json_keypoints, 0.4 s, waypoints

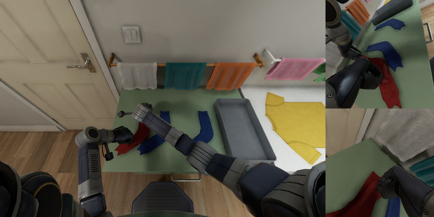R 531 117 864, 0 0 -100, 100 9 0, 0, tips 17 49 120, 16 61 126, 4 54 124, -13 52 122, -28 54 110. L 365 190 865, 0 0 -100, -62 79 0, 0, tips 13 -53 119, 18 -58 126, 3 -55 124, -12 -51 122, -28 -53 110. Base. Head 0 55. Camera 105 1 1559, 57 0 -82, 0 -100 0
{"right": {"points": [531.5, 117.2, 984.4, 521.3, 116.1, 864.4, 541.3, 117.9, 864.4], "thumb": [17.3, 49.1, 120.4], "index": [16.0, 61.1, 126.0], "middle": [4.4, 54.5, 123.6], "ring": [-12.5, 52.3, 121.7], "little": [-27.8, 54.3, 109.5]}, "left": {"points": [365.9, 190.6, 984.7, 359.2, 198.1, 864.7, 371.6, 182.3, 864.7], "thumb": [13.4, -53.2, 119.0], "index": [17.7, -57.7, 125.6], "middle": [3.4, -54.5, 124.3], "ring": [-12.5, -50.9, 121.8], "little": [-28.1, -52.9, 109.6]}, "base": [0.0, 0.0, 0.000], "head": [0.000, 0.961]}

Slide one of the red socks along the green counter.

{"right": {"points": [531.1, 129.9, 960.6, 521.1, 129.1, 840.7, 541.0, 130.9, 840.6], "thumb": [19.4, 72.2, 106.7], "index": [19.4, 37.6, 116.7], "middle": [4.9, 49.4, 121.3], "ring": [-12.6, 52.2, 121.7], "little": [-27.7, 54.2, 109.6]}, "left": {"points": [365.8, 203.6, 961.1, 359.2, 211.4, 841.1, 371.5, 195.6, 841.1], "thumb": [19.6, -73.2, 106.2], "index": [19.4, -37.0, 116.5], "middle": [4.4, -46.8, 120.7], "ring": [-12.5, -51.5, 121.8], "little": [-28.0, -52.9, 109.6]}, "base": [-0.2, 0.0, 0.000]}
